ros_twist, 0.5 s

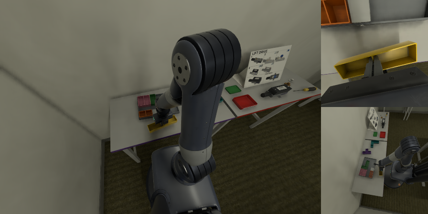R 325 89 67, 0 0 -100, 28 -96 0, 2. Base. Camera 12 144 712, 57 -8 -82, -13 -99 0

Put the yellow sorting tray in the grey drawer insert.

twist: {linear: {x: 0.191, y: 0.068, z: 0.021}, angular: {x: 0.00, y: 0.00, z: -0.25}}
gripper: {position: 0.000}
cmd_vel: {linear: {x: 0.000, y: 0.000}, angular: {z: 0.000}}
